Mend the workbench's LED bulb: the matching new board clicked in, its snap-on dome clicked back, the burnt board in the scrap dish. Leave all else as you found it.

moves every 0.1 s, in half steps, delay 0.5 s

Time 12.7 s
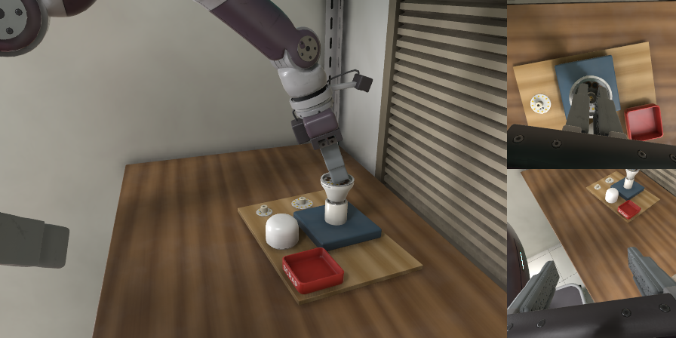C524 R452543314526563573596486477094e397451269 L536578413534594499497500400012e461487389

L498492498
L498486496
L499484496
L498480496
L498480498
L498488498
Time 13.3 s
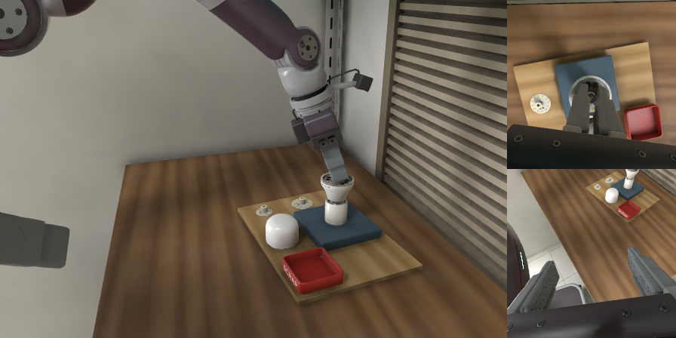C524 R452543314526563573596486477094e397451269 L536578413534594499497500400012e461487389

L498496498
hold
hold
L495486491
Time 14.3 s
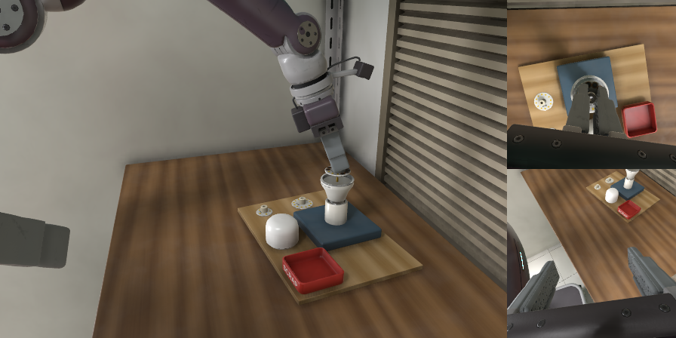C524 R452543314526563573596486477094e397451269 L535572413534594499497500400012e459484388

L461564414498516502500
L466574426500514502500
L472580441500510500500
L483574466
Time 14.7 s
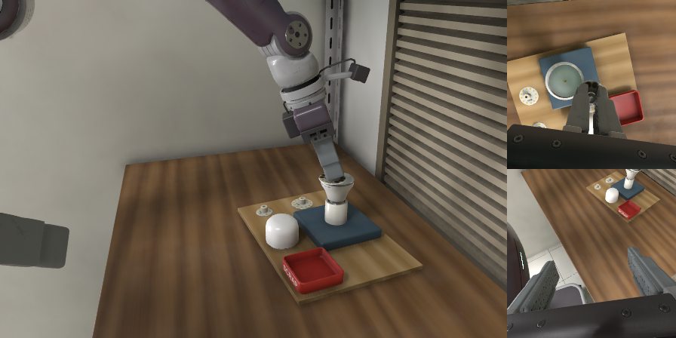C524 R451543314526563573596486477094e397451269 L530573401535594497489501401012e457478383

L492558487
L498542496
L498528498
L500514498
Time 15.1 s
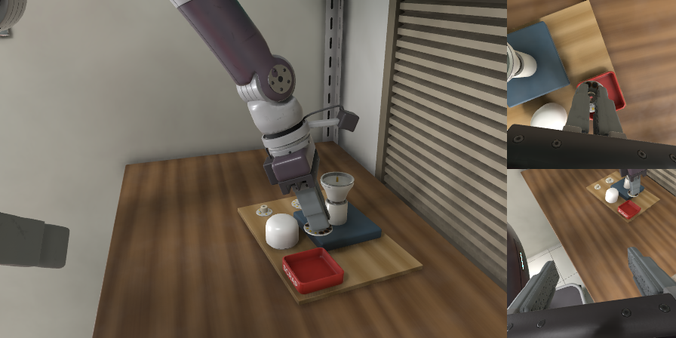C524 R452543314526563573596486477094e397451269 L522587384533594493477500403012e459480376

hold
hold
hold
hold
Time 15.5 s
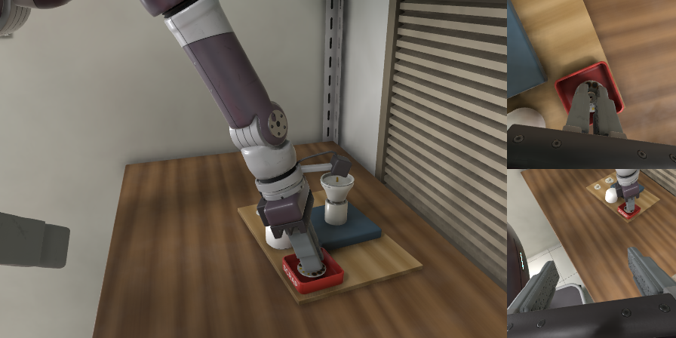C524 R452543314526563573596486477094e397451269 L520600379533594491475500403012e463488375

hold
L502498498
hold
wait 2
L500500498500500500514
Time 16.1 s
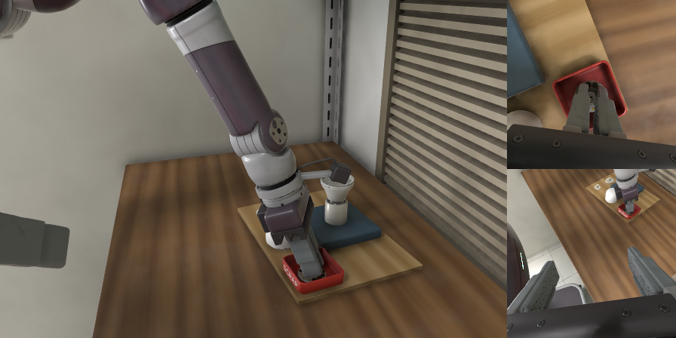C524 R452543314526563573596486477094e397451269 L520602379534594491475500403012e463490376

hold
hold
hold
hold
hold
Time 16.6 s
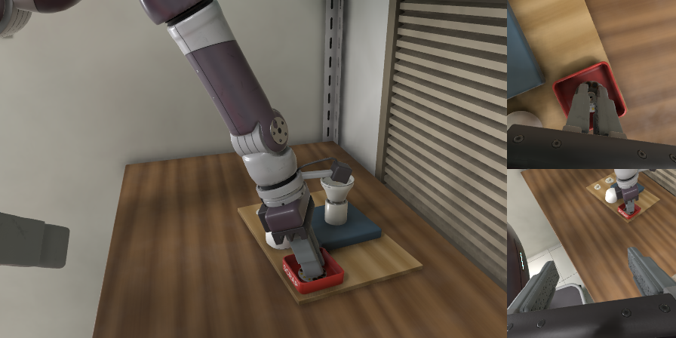C524 R452543314526563573596486477094e397451269 L520602379534594491475500403012e463490375

L500484498
L500466500
L499448510
L499442526500498500500
L497452557500490500500
L497468585500480500504
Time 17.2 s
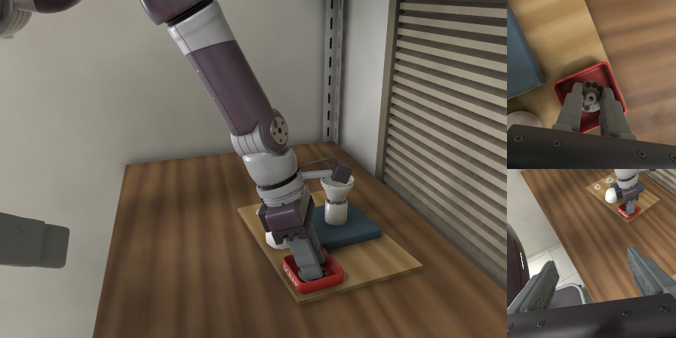C524 R452543314526563573596486477094e397451269 L520602379534594491475500403026e463490376

L497484601500478500500
L498494607502478500503
L496498605502478500500
L494500606502478500503
